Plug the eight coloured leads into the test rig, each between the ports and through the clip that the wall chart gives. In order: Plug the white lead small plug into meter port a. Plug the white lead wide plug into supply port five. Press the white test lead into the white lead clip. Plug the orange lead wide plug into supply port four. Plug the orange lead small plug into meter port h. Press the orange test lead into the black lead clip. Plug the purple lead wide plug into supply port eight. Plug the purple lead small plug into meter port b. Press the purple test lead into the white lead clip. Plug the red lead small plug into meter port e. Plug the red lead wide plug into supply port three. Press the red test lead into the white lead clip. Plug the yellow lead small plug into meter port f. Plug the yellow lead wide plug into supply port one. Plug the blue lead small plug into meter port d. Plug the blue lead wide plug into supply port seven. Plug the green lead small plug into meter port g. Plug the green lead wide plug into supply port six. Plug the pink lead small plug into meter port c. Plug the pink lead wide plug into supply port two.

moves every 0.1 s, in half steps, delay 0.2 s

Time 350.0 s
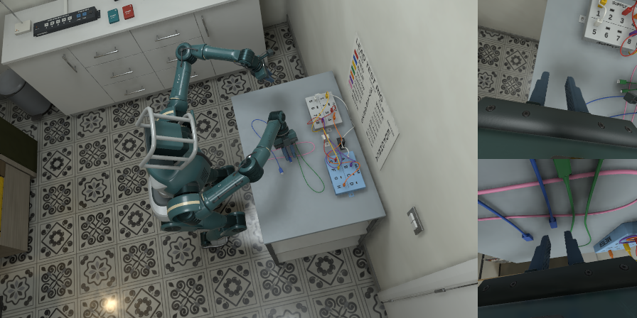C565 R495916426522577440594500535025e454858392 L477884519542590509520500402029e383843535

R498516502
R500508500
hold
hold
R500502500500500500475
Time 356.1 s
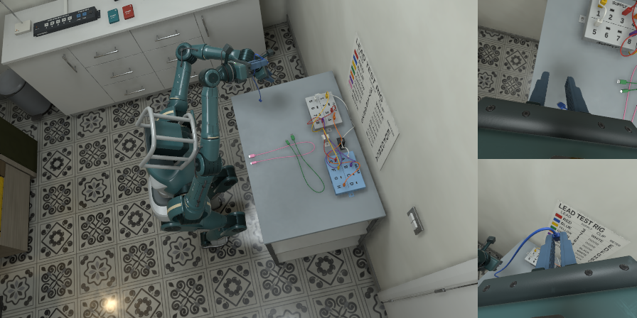C565 R478775462584532545555446436011e423804379 L477884519542590509520500402029e383843535

hold
hold
hold
hold
hold
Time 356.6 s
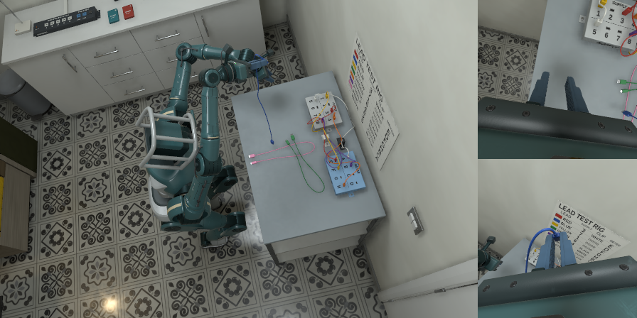C565 R478775462584532545555446436011e423804379 L477884519542590509520500402029e383843535

hold
hold
hold
hold
hold
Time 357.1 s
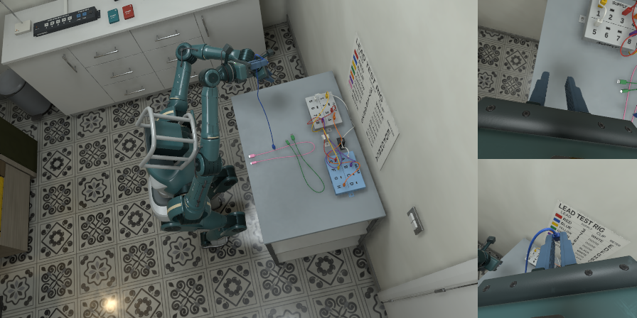C565 R478775462584532545555446436011e423804379 L477884519542590509520500402029e383843535

hold
hold
hold
hold
hold
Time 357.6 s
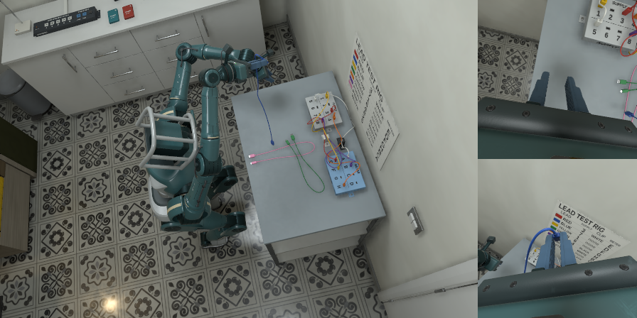C565 R478775462584532545555446436011e423804379 L477884519542590509520500402029e383843535

hold
hold
hold
hold
hold
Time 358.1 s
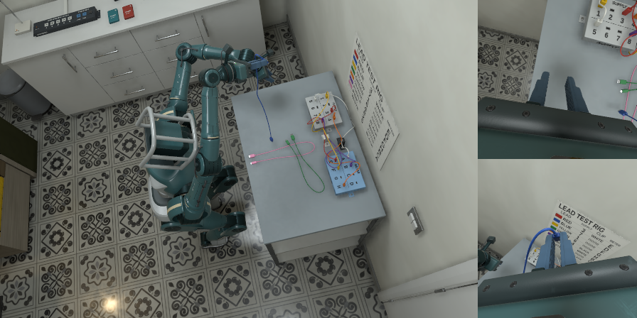C565 R478775462584532545555446436011e423804379 L477884519542590509520500402029e383843535

hold
hold
hold
hold
hold
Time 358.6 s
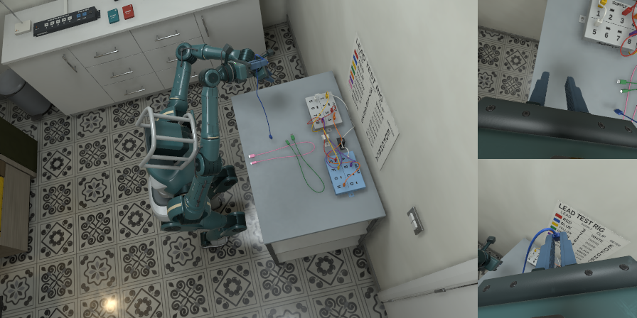C565 R478775462584532545555446436011e423804379 L477884519542590509520500402029e383843535

hold
hold
hold
hold
hold
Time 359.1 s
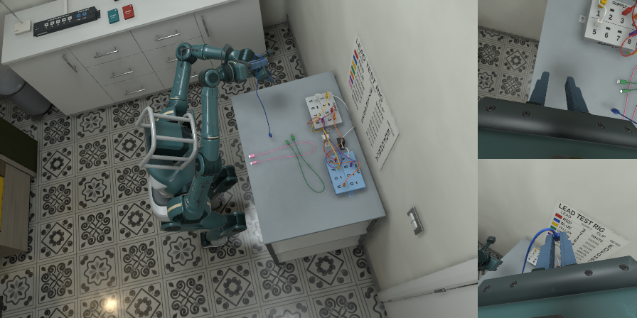C565 R478775462584532545555446436011e423804379 L477884519542590509520500402029e383843535

hold
hold
hold
hold
hold
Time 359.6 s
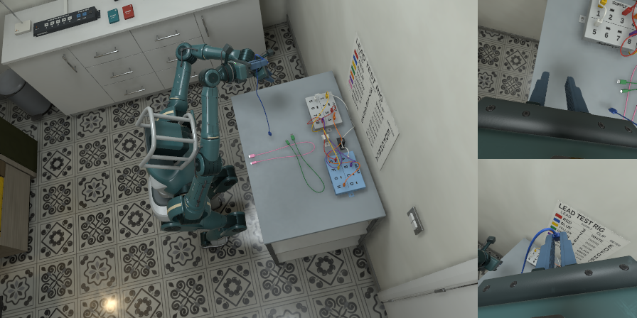C565 R478775462584532545555446436011e423804379 L477884519542590509520500402029e383843535

hold
hold
hold
hold
hold
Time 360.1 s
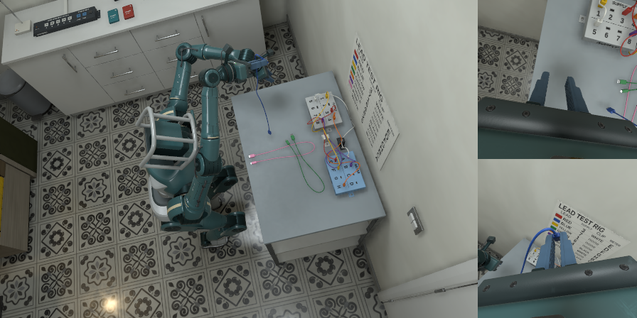C565 R478775462584532545555446436011e423804379 L477884519542590509520500402029e383843535

hold
hold
hold
hold
hold
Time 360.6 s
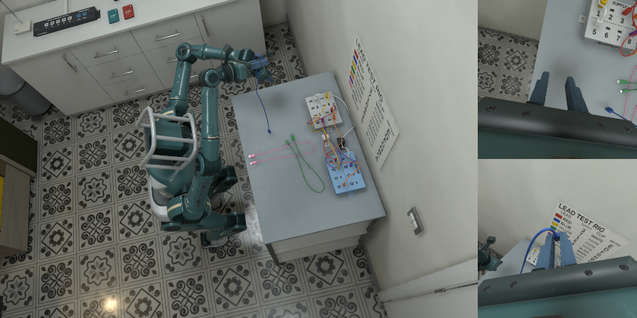C565 R478775462584532545555446436011e423804379 L477884519542590509520500402029e383843535

hold
hold
hold
hold
hold
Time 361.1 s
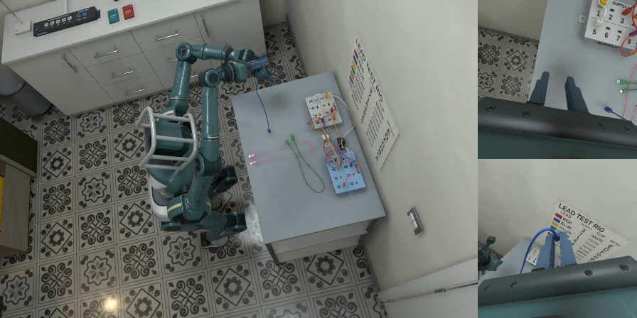C565 R478775462584532545555446436011e423804379 L477884519542590509520500402029e383843535

hold
hold
hold
hold
hold
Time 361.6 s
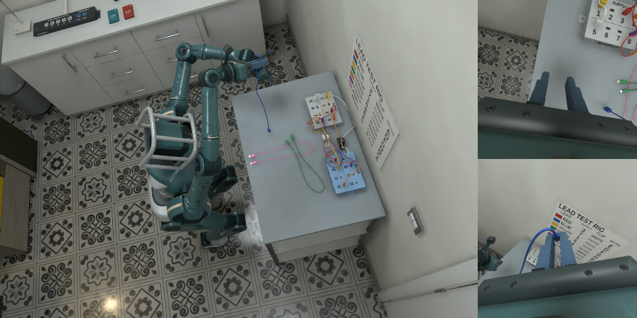C565 R478775462584532545555446436011e423804379 L477884519542590509520500402029e383843535

hold
hold
hold
R500506498
R502514498502502502500
R507524493503504505500
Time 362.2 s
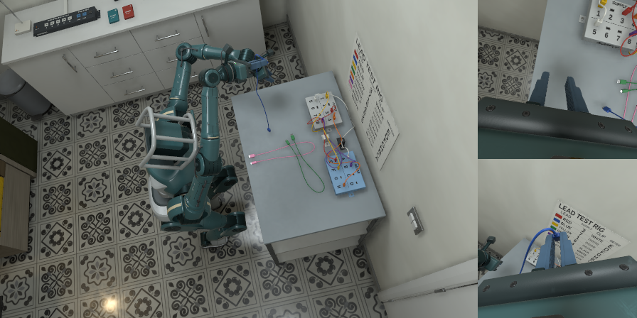C565 R478775462584532545555446436011e423804379 L477884519542590509520500402029e383843535

R512532490504504509500
R525536478506506511500
R539536467508508512500
R558532452508510512500
R573530441507510514500
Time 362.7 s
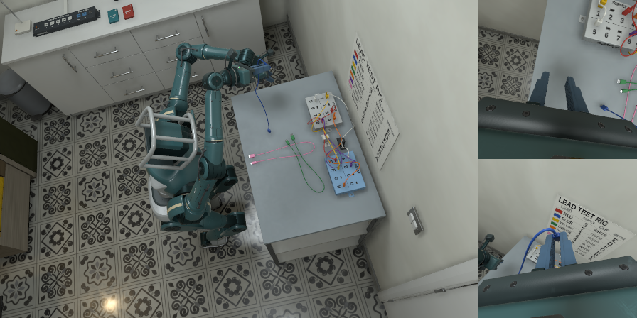C565 R481781459583535543555451433011e427805374 L477884519542590509520500402029e383843535

R581530432506510513500
R583536431506510511500
R585548429508510512500
R583562433508510512500
R574578437508510512500
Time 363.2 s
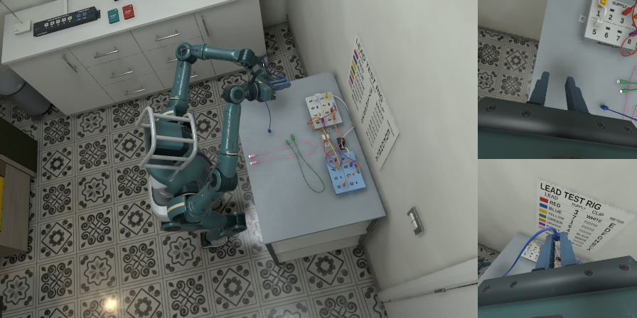C565 R500790444583541538554462425011e437809363 L477884519542590509520500402029e383843535

R562590443506510511500
R550602443506510511500e530536432
R538608442506510511500
R527612438506512511500
R517610434506512511500
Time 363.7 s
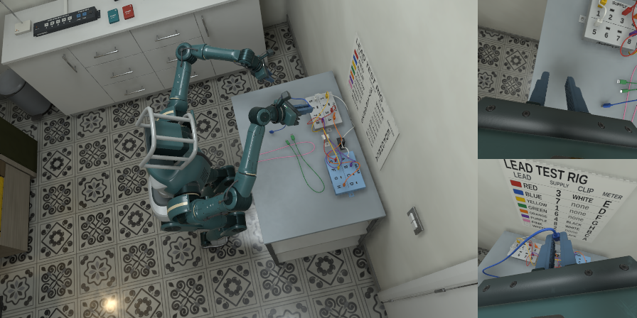C565 R518810428581547534550472418011e448818347 L477884519542590509520500402029e383843535

R510610429506512511500
R507608426508510512500
R504610427508512512500
R501612433506512511500e497546434
R499614443504512509500e496542446
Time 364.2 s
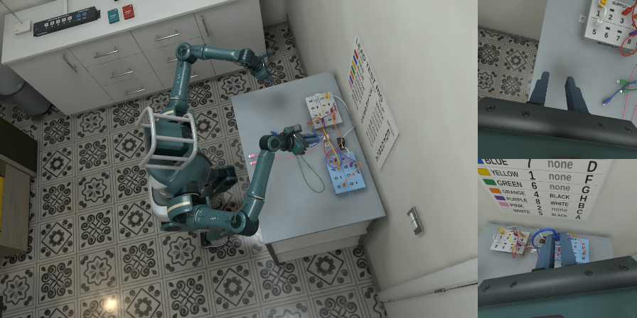C565 R523839411580553529544482412011e452830327 L477884519542590509520500402029e383843535

R503618454506512509500e500546459
R513620466506512509500e507548475
R525620476506512509500e514548491
R544610484506514509500
R564600488506514509500
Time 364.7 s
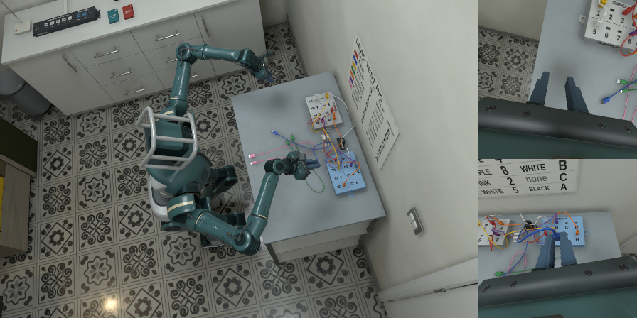C565 R524869397578558523535490407011e452842314 L477884519542590509520500402029e383844535

R585580490507512507500
R602564490505512507500
R613546488503510505500e529528557
R612536490504508503500e528524565
R598530491
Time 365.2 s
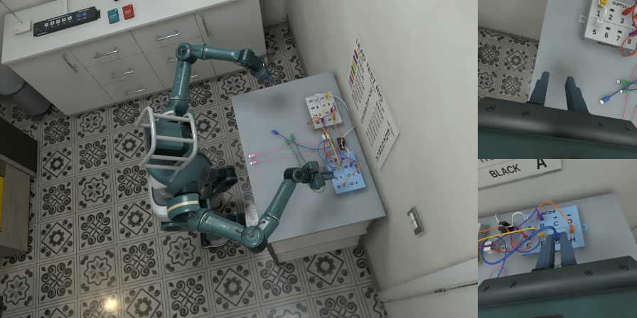C565 R542893393576563517524498403011e459854321 L477884519542590509520500402029e383843535

R580530496502502500500
R555532499
R535530501
R518524502
R510516502
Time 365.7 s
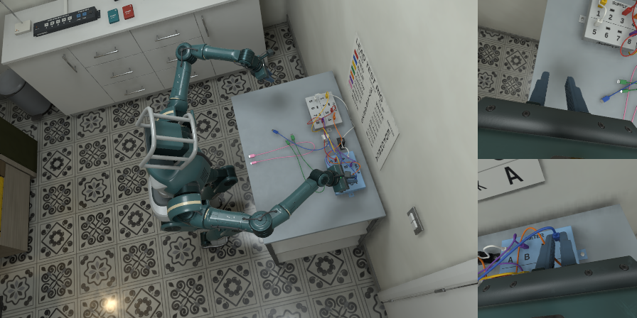C565 R565903391575565516520500402011e465861336 L477884519542590509520500402029e383843535

R504508503
hold
hold
hold
hold
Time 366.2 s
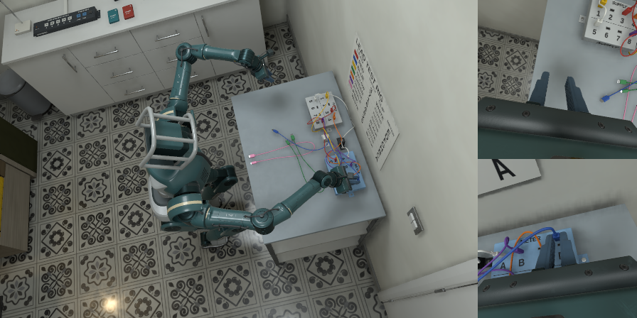C565 R567907391575564516521500402011e465864339 L477884519542590509520500402029e383843535

hold
hold
R500500502
hold
hold
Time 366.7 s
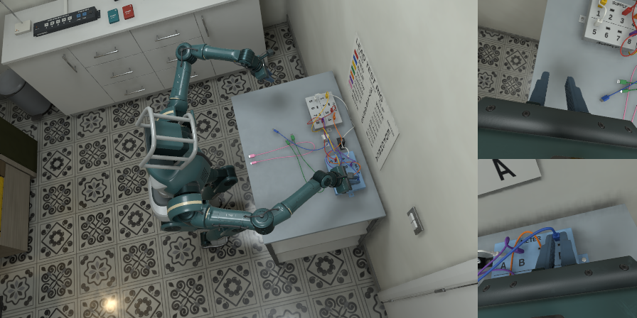C565 R567907391575564516521500402011e465864339 L477884519542590509520500402029e383843535

hold
hold
hold
hold
hold
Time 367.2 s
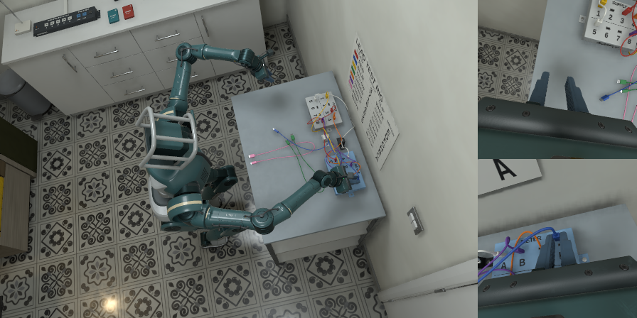C565 R567907392575564516521500402011e465864339 L477884519542590509520500402029e383843535

hold
hold
hold
hold
hold
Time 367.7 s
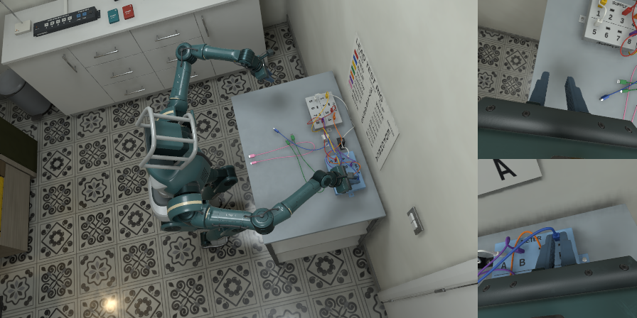C565 R567907392575564516521500402011e465864339 L477884519542590509520500402029e383843535

R498504498499502504500
R495510497498502510500
R495514497498500508500
R498514500
R500512500
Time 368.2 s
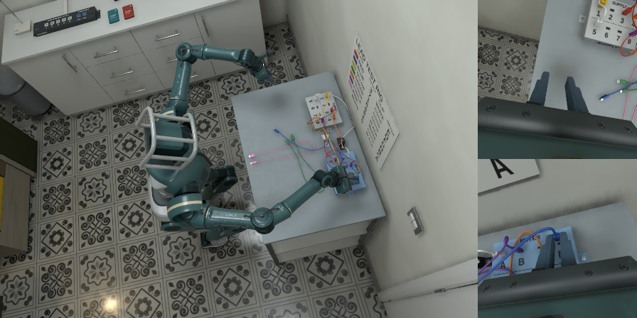C565 R567908391573567515520500402011e466864340 L477884519542590509520500402029e383843535

R502510502
R502512500
R502514500
R502518500
R502522500
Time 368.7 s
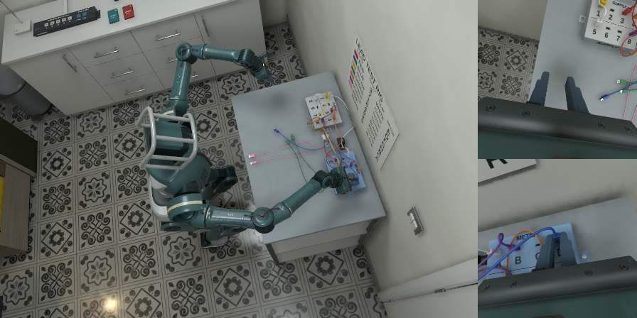C565 R567911391572568515520500402011e466866340 L477884519542590509520500402029e383843535

R502530500500500502500
R502534500
R502532498
hold
R500520498
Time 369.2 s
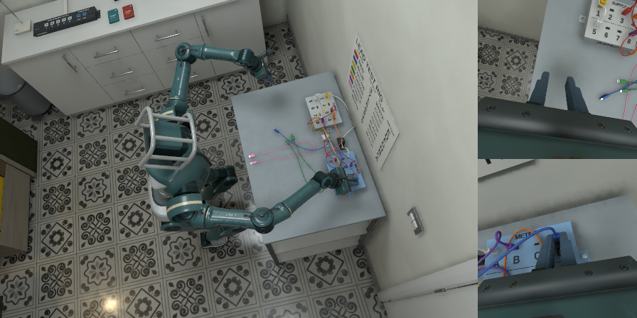C565 R567913392573567515520500402011e466867340 L477883519543590509520500402029e383843535

R502514498
R502506498
R502498500
R502496500
hold
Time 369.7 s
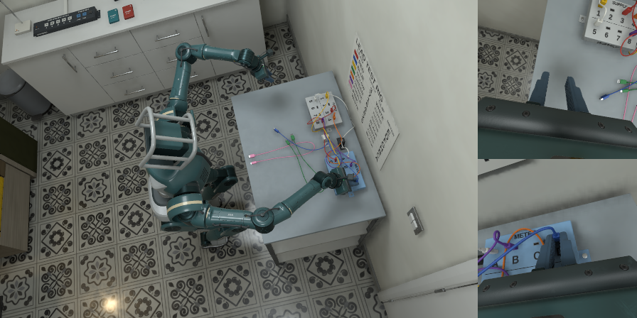C565 R567913392572568515520500402011e466867340 L477884519542590509520500402029e383843535

hold
R500496498500500498510
R500498498500500498509
hold
hold
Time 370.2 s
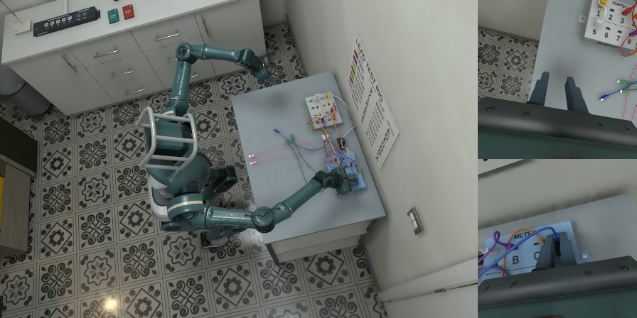C565 R567913392571568515520500402011e466866341 L477884519542590509520500402029e383843535

hold
hold
R496498499
R490492498
R482478496
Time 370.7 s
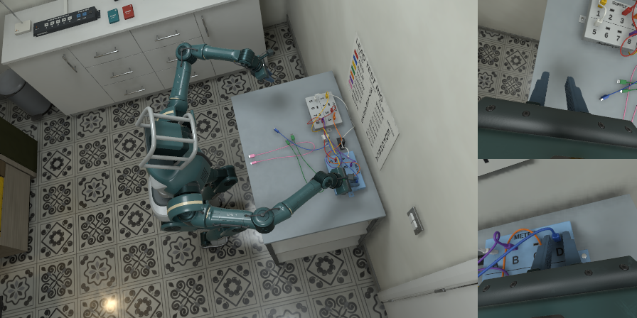C565 R567912391572568515520500402020e466866340 L477884519542590509520500402029e383843535

R473464495
R461448492
R449436490e485454452
R445432489e479450451
R445440489e478458455
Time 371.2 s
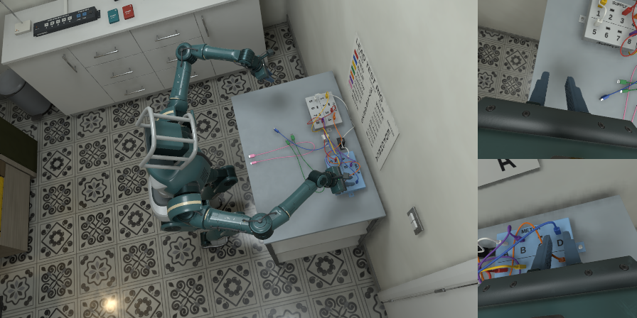C565 R560904390572568515520500402020e464861333 L477884519542590509520500402029e383843535

R453460491e481476462
R461476492
R474490495
hold
hold
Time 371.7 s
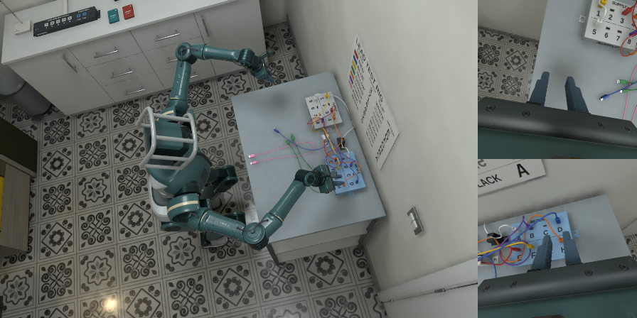C565 R548892388572568515520500402020e459853322 L477884519542590509520500402029e383843535

hold
hold
B500501500
B500506500
B500513500
B500520500
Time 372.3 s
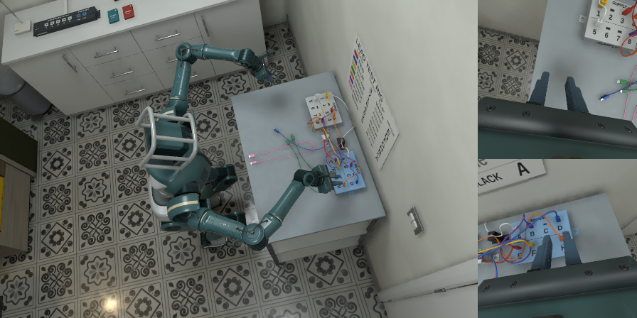C565 R547892388572568515520500402020e459852322 L477884519542590509520500402029e383843535

B500523500
B500520500
B500511500
hold
hold
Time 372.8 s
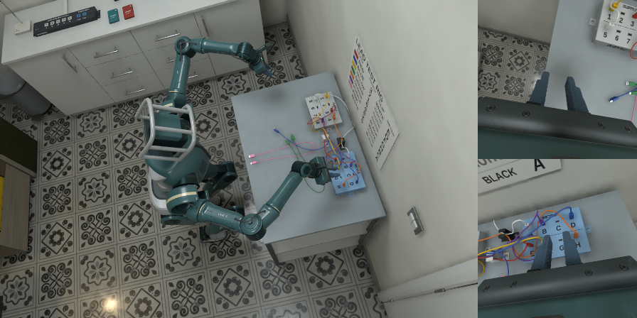C565 R545892397572568515520500402020e457852331 L475884529542590509520500402029e381843544

hold
hold
hold
hold
R490502510501502504500
R479502522504506509500
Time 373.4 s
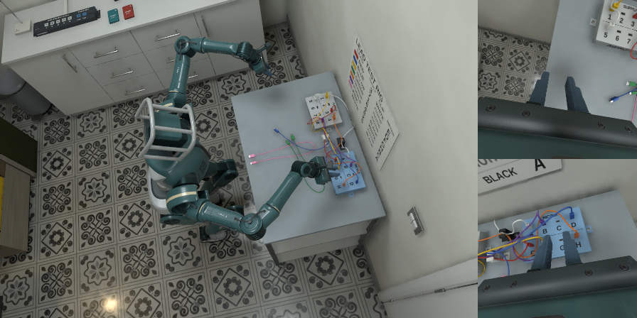C565 R545892397572568515520500402020e457852331 L475884529542590509520500402029e381843545

R461504543507510516500
R448506557510516520500
R430508576513522527500
R420510586514526531500
R414510593511528535500
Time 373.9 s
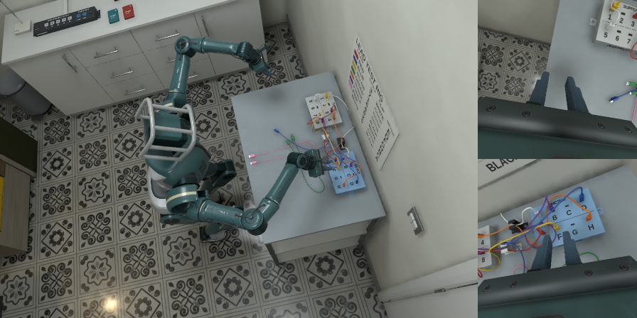C565 R536893407565575513511508401020e458851336 L475884529542590509520500402029e381843545

R412512593511528535500e513484580
R412510595509530535500
R412508593507532534500
R412510595506532534500
R412510595506532532500
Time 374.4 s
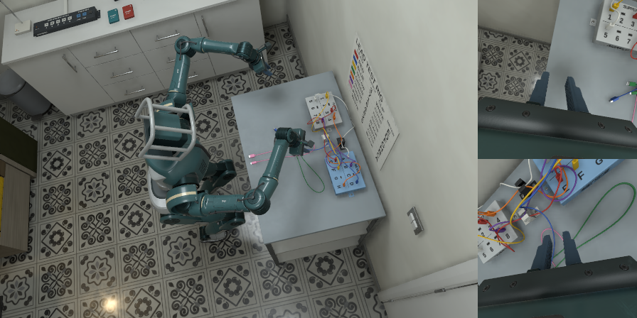C565 R514896431542590508481518404020e462848354 L475884529542590509520500402029e381843545

R412508593504532531500
R412508593502532531500
R420516586500530529500
R428526575499528524500
R443538560498522520500
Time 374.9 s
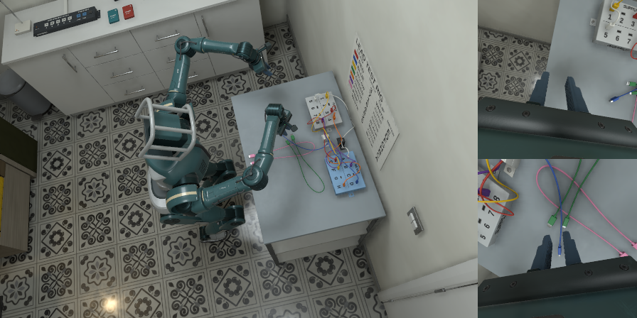C565 R490898455516599503449511415020e460849379 L475884529542590509520500402029e381843545

R453546550499518516500
R468552537500512512500
R479550524499508506500
R487538514499504504500
R490524508
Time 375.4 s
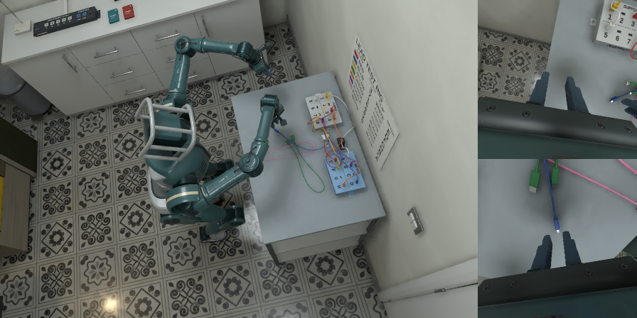C565 R478909469501600500435501424020e455856396 L475884529542590509520500402029e381843545

R497510504
R500504502500500500500
hold
hold
hold
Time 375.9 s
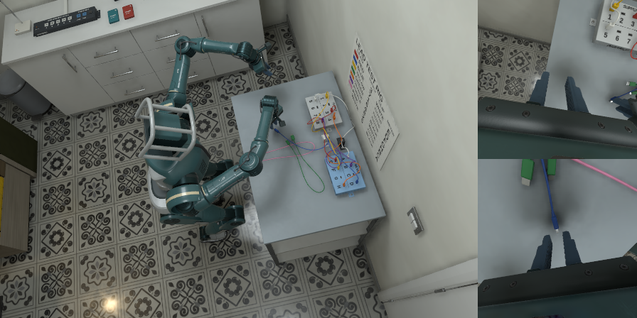C565 R476914470500600500433500425020e454859398 L475884529542590509520500402029e381843545

hold
R500500498
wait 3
R498512500
R498524502
R497536504
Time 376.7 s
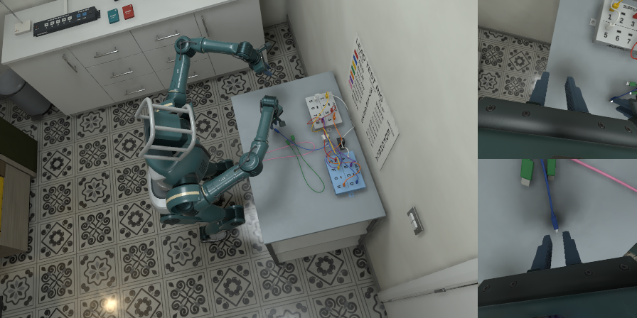C565 R476914470500600500434500425020e455859398 L475884529542590509520500402029e381843545

R497540504502500500500
R498532502
R498520500
hold
hold
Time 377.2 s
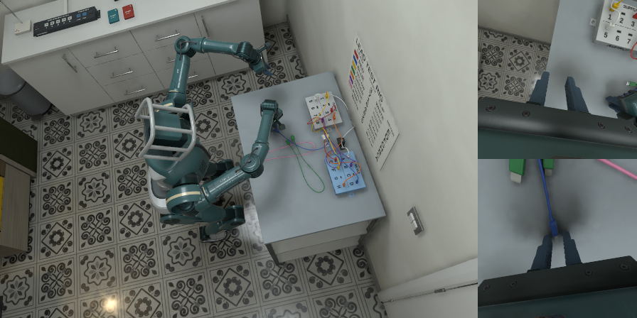C565 R476922471500600501434500425020e455863398 L475884529542590509520500402029e381843545

hold
R500500502500500500480
hold
R500500500
hold
hold
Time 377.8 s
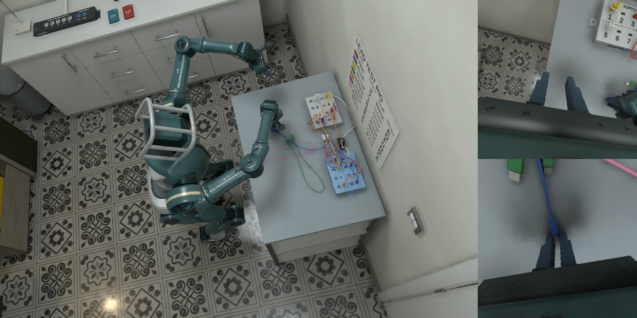C565 R476923471500600501434500425009e455864398 L475884529542590509520500402029e381843545

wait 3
R500492500
R500482500
R500468500
R502458500502498500500
R503452496506490499500
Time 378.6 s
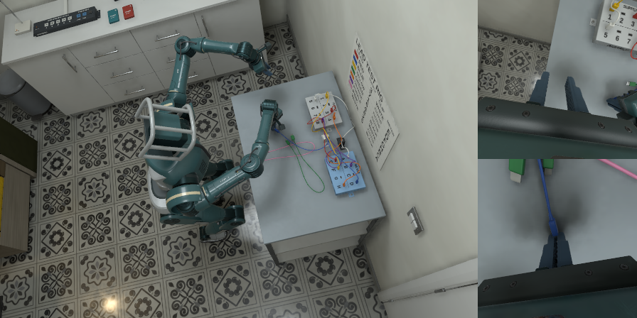C565 R476921471500600501434500425003e455863398 L475884529542590509520500402029e381843545

R504454493511484498500
R506462489517474495500
R509474487524466493500
R509482484529460489500
R509484484531458488500
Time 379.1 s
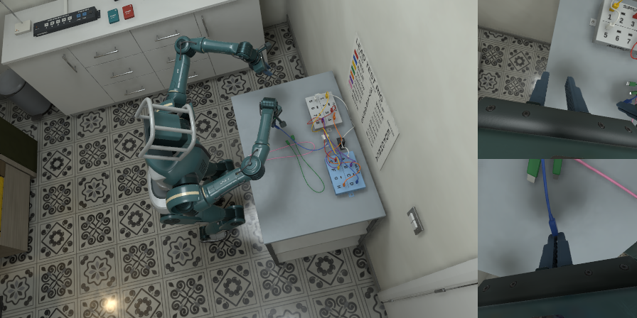C565 R476910470501600508442507419003e457858392 L475884529542590509520500402029e381843545

R511486484531456486500
R511486484530458483500
R510486482531458480500
R510484482531460478500
R510484482529462475500
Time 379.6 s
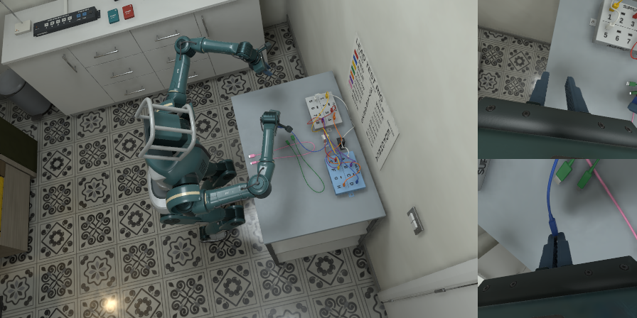C565 R479906465505593535478535409003e463860372 L475884529542590509520500402029e381843545

R509484484528462473500
R510484482528464471500
R512484482529466469500 L500500498500500500505
R512482482529466467500 L498500487500502498500
R510482482529468465500 L500500471499504496500
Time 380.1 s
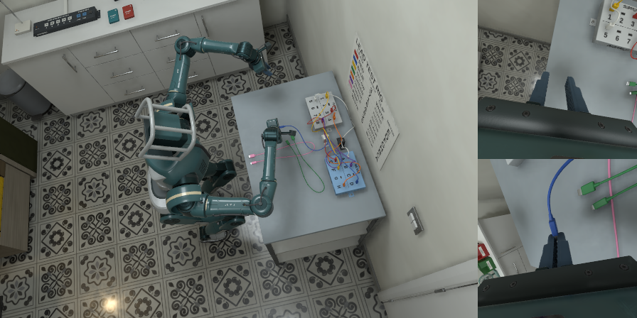C565 R482902461508579560520558421003e464867353 L475884529542590509520500402029e381843545

R510482480528470463500 L498500447499506494500
R510482480528472461500 L499500424500508490500
R512480480529474459500 L497498402499512485500
R510482480529478459500 L496498387497514483500e512484490
R510482480527480456500 L494500378499516484500
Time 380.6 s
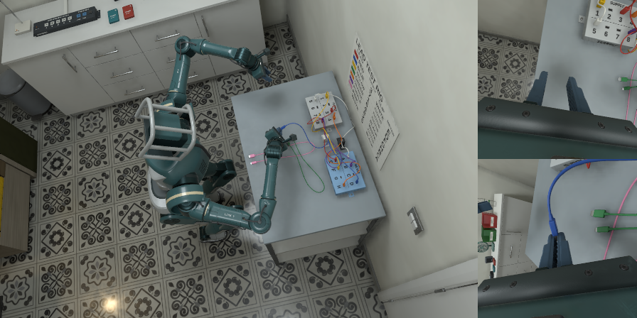C565 R485897456511558581559561448003e461876339 L475884519547588507516499401034e381843545

R510480480527482454500e477534461 L494500374499516484500
R511480478527484454500 L494500374499514484500
R511480478528486453500 L494498374500514482500
R511480478526488452500 L494498374500514482500e553462458
R511480478526492452500 L494500374500514482500e559458449
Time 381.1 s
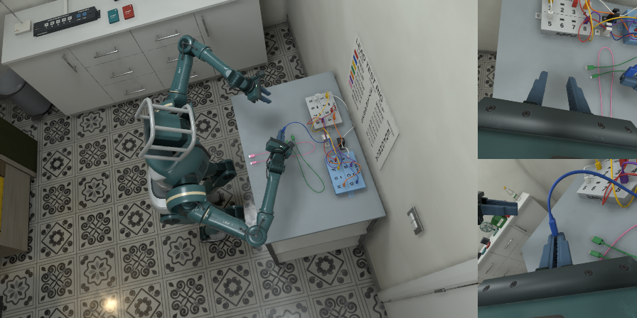C565 R487892450513532594587541474003e455886328 L474883488560580500503497400034e388837540

R511482478523496456500 L497500379502514482500e565462441
R510486482520498461500 L500500386501512484500e565468438
R506488489516498473500 L507498404501510486500e559478438
R504492493510498482500 L517498426500508488500e549486447
L524498452e536494462
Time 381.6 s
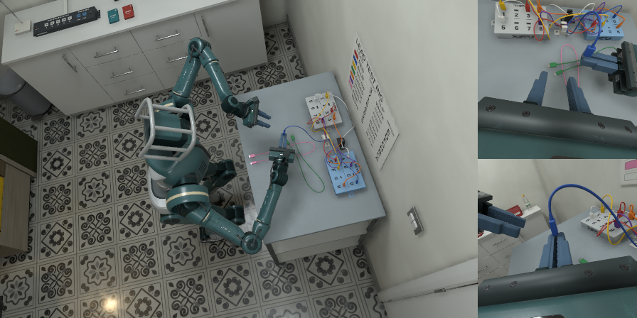C565 R490888444514506599599508486003e447901325 L474883456572569493491499400034e404828526

R500498500501500496500 L526500473499502496500e523500476
L523500488
L515500495
L509498498
L502500500
